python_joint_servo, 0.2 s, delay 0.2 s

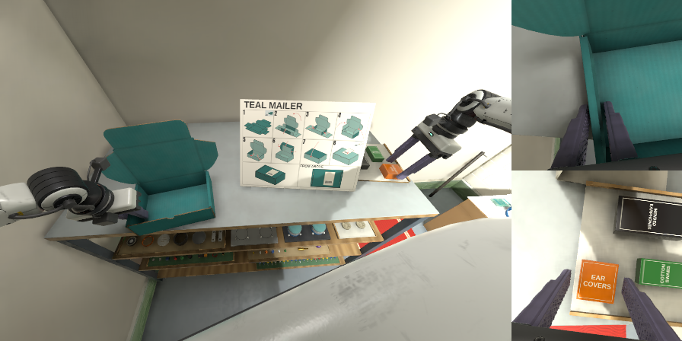R joints 87 81 -107 48 -63 78 -104, 367 -672 847, 10 22 -97, 91 -42 0, 75. L joints 89 51 -109 108 -112 63 59, 501 232 826, 29 -2 -96, -9 -100 0, 22. Torso joints 355. Base. Head -20 49. Camera 144 -27 1322, 62 -23 -75, -34 -94 0
right.servo_j([1.522, 1.420, -1.868, 0.834, -1.094, 1.366, -1.812])
right.gripper.move(0.075)
left.servo_j([1.556, 0.886, -1.896, 1.882, -1.952, 1.092, 1.025])
left.gripper.move(0.022)
torso.move(0.355)
base.move(0.000, 0.000, 0.000)
head.move(-0.352, 0.850)

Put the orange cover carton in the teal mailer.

right.servo_j([1.474, 1.401, -1.877, 0.810, -1.052, 1.330, -1.837])
left.servo_j([1.709, 0.970, -1.804, 1.934, -1.740, 1.250, 0.747])
base.move(0.000, 0.000, 0.001)
